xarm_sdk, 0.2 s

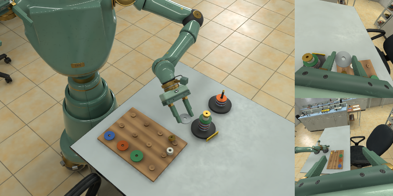R 411 -130 580, 59 65 -48, 75 -66 4, 110. L 514 402 175, 74 28 -62, 37 -93 1, 49. Base. Camera 1210 119 1106, -66 12 -74, 19 98 0
right.set_servo_cartesian([411.4, -130.4, 580.4, 175.8, -61.0, 52.4])
right.set_gripper_position(850)
left.set_servo_cartesian([513.6, 402.3, 175.5, 178.7, -52.0, 22.7])
left.set_gripper_position(376)
base.move(0.0, 0.0, 0.0)

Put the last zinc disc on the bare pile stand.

right.set_servo_cartesian([411.3, -130.4, 580.4, 175.7, -61.0, 52.5])
left.set_servo_cartesian([481.4, 447.3, 175.0, 178.7, -52.0, 29.2])
left.set_gripper_position(300)
